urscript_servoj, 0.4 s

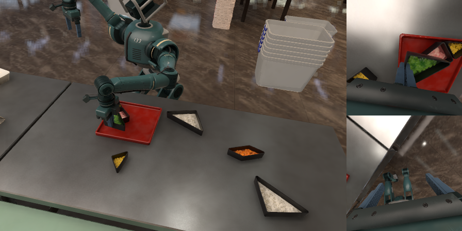R joints 151 36 -118 97 -43 99 -128, 378 -175 255, 0 0 -100, 0 -100 0, 110. L joints 106 53 -96 63 -81 104 -49, 523 425 83, -7 -4 -100, -86 -50 8, 2. Torso joints 256. Base. Camera 892 1172 837, -54 -54 -65, -75 66 7
servoj([2.6328, 0.6338, -2.0522, 1.6852, -0.7474, 1.7220, -2.2375]) # right
rq_move(0) # right
servoj([1.8475, 0.9316, -1.6682, 1.1078, -1.4222, 1.8169, -0.8607]) # left
rq_move(250) # left
set_torso([0.256])
set_base([0.000, 0.000, 0.0000])

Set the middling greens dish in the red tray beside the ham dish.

servoj([1.8247, 0.8524, -1.6630, 1.0356, -1.4110, 1.7921, -0.7150]) # left
rq_move(254) # left
set_base([0.000, 0.000, 0.0001])
